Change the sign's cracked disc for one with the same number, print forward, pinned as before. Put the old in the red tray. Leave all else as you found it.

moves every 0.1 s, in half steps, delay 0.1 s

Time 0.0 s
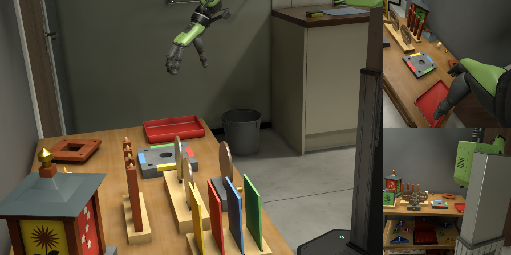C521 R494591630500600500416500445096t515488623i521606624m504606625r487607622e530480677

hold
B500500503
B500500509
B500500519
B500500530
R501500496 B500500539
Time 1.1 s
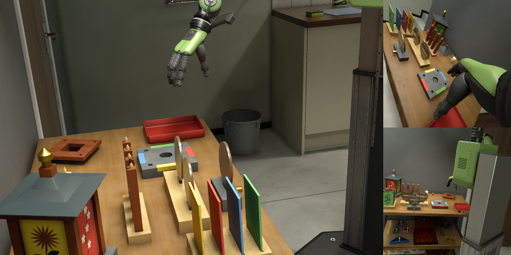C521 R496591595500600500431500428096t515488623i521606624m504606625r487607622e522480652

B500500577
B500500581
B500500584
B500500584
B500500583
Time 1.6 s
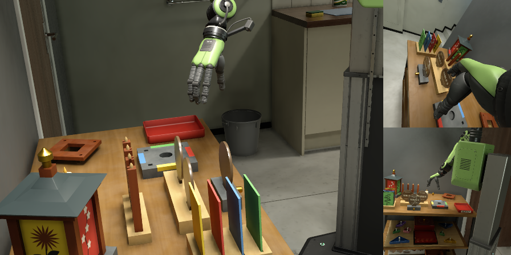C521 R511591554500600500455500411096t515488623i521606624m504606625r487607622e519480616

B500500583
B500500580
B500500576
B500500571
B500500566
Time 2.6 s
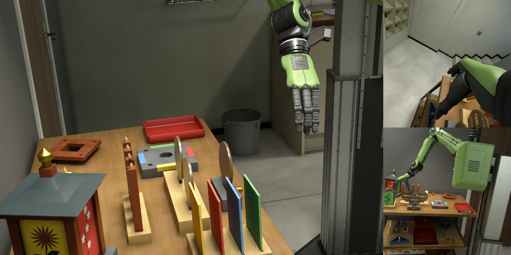C521 R560591499500600500502500400096t515488623i521606624m504606625r487607622e540480555

B500500514
R498500502
hold
hold
hold
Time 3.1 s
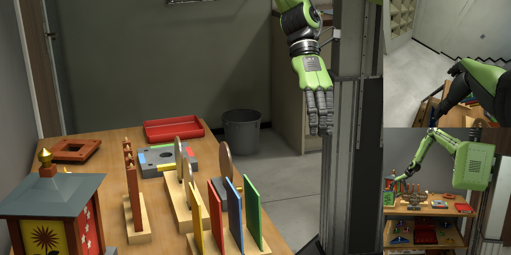C521 R563592497500600500505500400096t515488623i521606624m504606625r487607622e541480552

hold
hold
Rm500497500
Ri498500500m500480498r500487501
Ri496500500m501453483r500460494
Ri495500500m502445459r502440468
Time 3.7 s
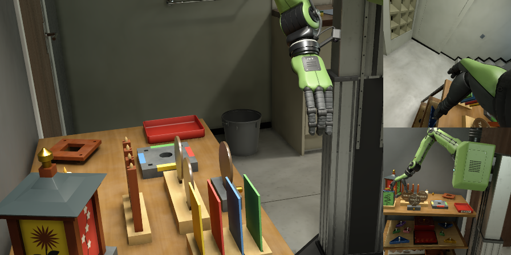C521 R563591497500600500505500400090t515488623i519605624m504581621r487588622e541480552

Rm502463455r503451451
Ri498500500m501486469r503478454
hold
Rm500499496
hold
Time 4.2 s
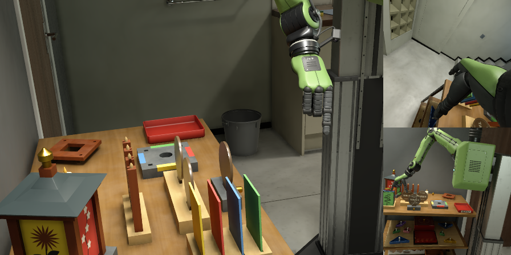C521 R563591497500600500505500400072t515488623i515605624m506543575r490540567e541480552

R500492500e500494500
R500478500e500478500
R500462500e500464502
R500454502e498456502
R500458502e500458500
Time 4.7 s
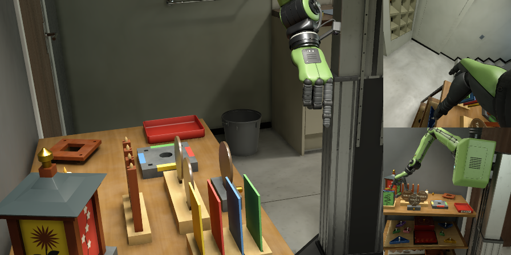C521 R563586497500600500505500400072t515488623i515606624m506543574r490540566e541476553

R502474500e502472498
Re502488498
R500500500
hold
hold
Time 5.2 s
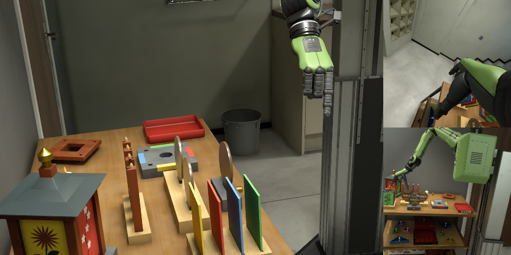C521 R563582497500600500505500400072t515488623i515606624m506543574r490540566e541470553

hold
R493502508498508498500t500507502i500493502
R483506515494516494500t500512501i500489501
R470510526493524489500t500511501i500488501
R462512532491530487500t500511500i500488500
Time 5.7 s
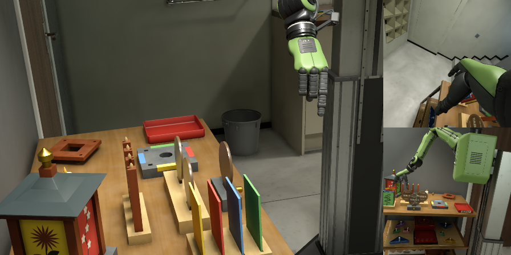C521 R561582499503600497497497400057t515497625i515596626m506543574r490540566e538472555

R462514536489534487500t500511500i500488500
R465514538489534487500t500511500i500488500
R468514536489534487500t500511500i500488500
R468514534489534487500t500510500i500488500
R468514532489534489500t500509500i500488500
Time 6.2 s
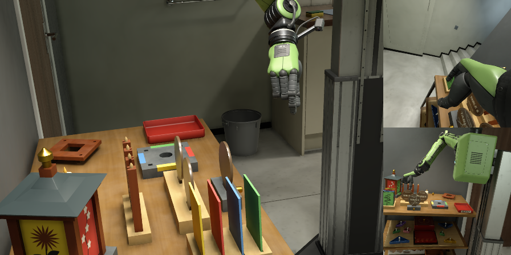C521 R551586509513598483464489408029t515515625i515575626m506543574r490540566e522489579

R470516530491534489500t500509500i500495500
R472516528491536489500t500502500
R474516526491536489500t501508498i501489497m500500499r500500499
R476516525491536489500t500503500i500498500m500501500
R476518525491536489500t500506499i500495499
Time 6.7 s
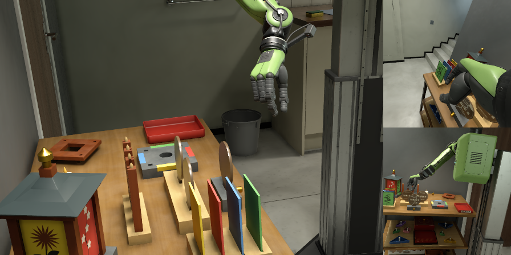C521 R544591515515594470435486425013t516525624i516564624m506543574r490540566e518506598

R476520523491536491500t501516496i502487496m500500498r500500498
R479522521493536491500t500502500i500499500m500500501r500500501
R481522517493536491500t499496501i498507502m500500501r500500501
R481522515495536492500
R483524513497536492500i499505501
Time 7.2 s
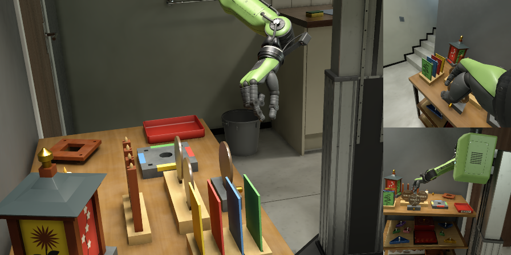C521 R538596520511591459413489451012t515528624i515566625m506544574r490540566e523527613

R483526513497538490500
R483526511497538490500
R485526509499536490500
R487526509499536490500
R488528507501538490500
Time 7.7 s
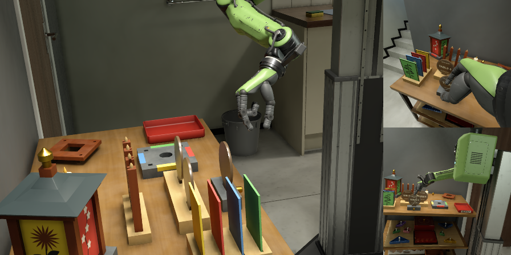C521 R534603523505589455402496480014t515526624i515567626m506544575r490540566e530542617

R489528507501538490500
R492528505503536490500
R492528505503536490500
R492528503503536490500
R492528503503538490500
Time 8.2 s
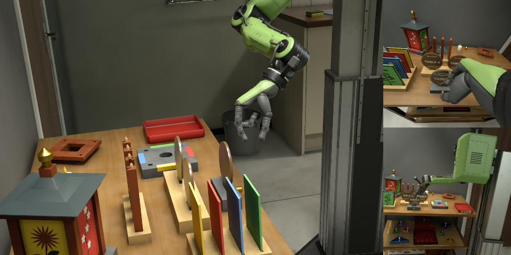C521 R531610525498589455401505513014t515526624i515567626m506544575r490540566e541556615

R494528502503538490500
R496526502505536490500
R496526500505536492500
R494526500505538492500
R494524498505538492500
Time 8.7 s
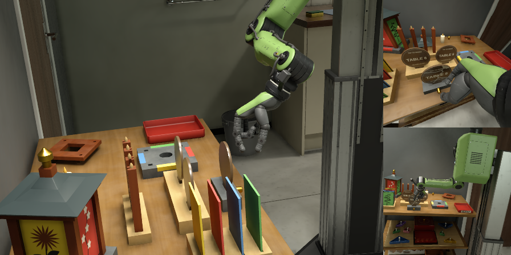C521 R529618525491591460412512546014t515526624i515567626m506544575r490540566e550565607

R496522498505536492500
R498522498506536494500
R498522498506538494500
R498522496506538494500
R498520496506538496500
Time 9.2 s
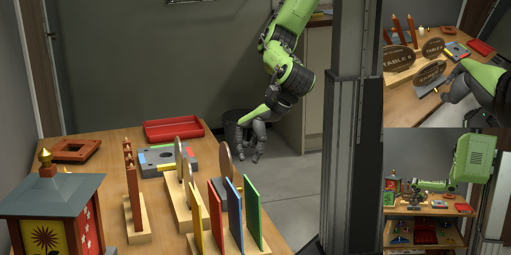C521 R528625525484594470436513576014t515526624i515567626m506544575r490540566e558570592

R498520496506538496500
R498520496506536498500
R500520496506536498500
R502520498506536500500
R504520498506534500500
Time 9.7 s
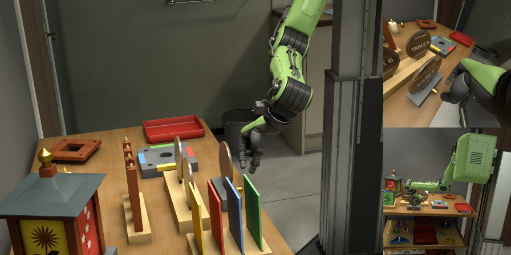C521 R528630524478596481462510592014t515526624i515567626m506544575r490540566e563570581

R504518498504528500500
R504512498504520500500
hold
R502502500
hold
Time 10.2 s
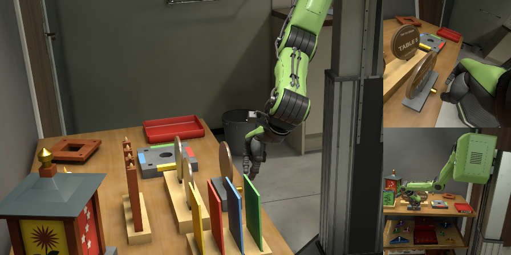C521 R529633524475596488479506598014t515526624i515567626m506544575r490540566e566568572

hold
hold
R486512495498500500500
R472526492498500498500i500499500
R471532490498500496500t500501500
R479530491496500496500
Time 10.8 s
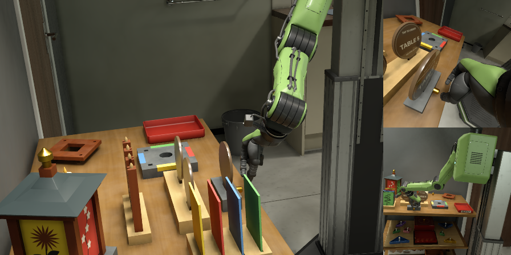C521 R525637523476596488480507598014t515526624i515566626m506544575r490540566e566565568

R486528493
R492524495496500498500
R498514498
hold
R500500500
